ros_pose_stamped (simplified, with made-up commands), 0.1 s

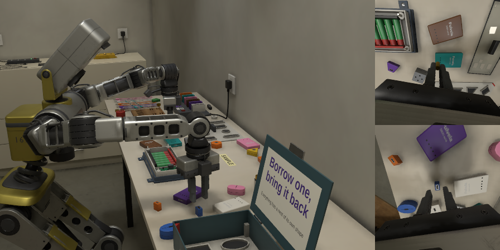R 529 -397 860, 0 0 -100, 86 51 0, 28. L 429 158 897, 0 0 -100, -5 100 0, 11. Base. Camera 516 -1533 1430, -1 95 -30, 100 0 -3
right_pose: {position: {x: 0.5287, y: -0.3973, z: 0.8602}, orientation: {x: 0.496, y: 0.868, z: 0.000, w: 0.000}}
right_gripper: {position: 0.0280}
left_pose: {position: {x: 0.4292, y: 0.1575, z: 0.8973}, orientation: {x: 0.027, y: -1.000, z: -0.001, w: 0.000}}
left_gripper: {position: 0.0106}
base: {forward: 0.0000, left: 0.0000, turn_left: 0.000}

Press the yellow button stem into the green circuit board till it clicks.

right_pose: {position: {x: 0.5290, y: -0.3974, z: 0.8599}, orientation: {x: 0.496, y: 0.868, z: 0.000, w: 0.000}}
left_pose: {position: {x: 0.4249, y: 0.0936, z: 0.8973}, orientation: {x: -0.042, y: -0.999, z: -0.001, w: 0.000}}
left_gripper: {position: 0.0000}
